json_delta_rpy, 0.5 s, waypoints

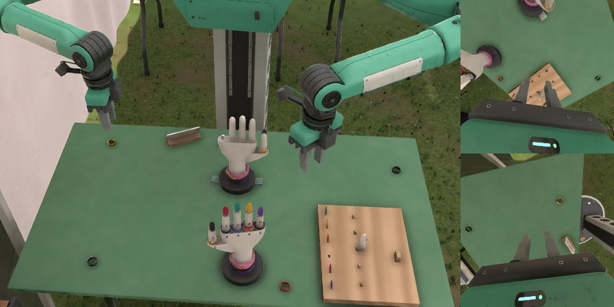R 434 -259 178, -1 1 -100, -100 -8 1, 31. L 532 247 214, 0 0 -100, -72 69 1, 32. Base. Camera 1388 207 1094, -69 -12 -71, -16 99 -1

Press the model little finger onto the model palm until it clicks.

{"right": {"position": {"x": 0.0, "y": 0.4, "z": -0.1}}, "left": {"position": {"x": 71.7, "y": 138.5, "z": -87.5}, "rotation": {"roll": 0.2, "pitch": 0.4, "yaw": -34.6}}, "base": {"forward": 0.1, "left": -0.1, "turn_left": 0.0}}
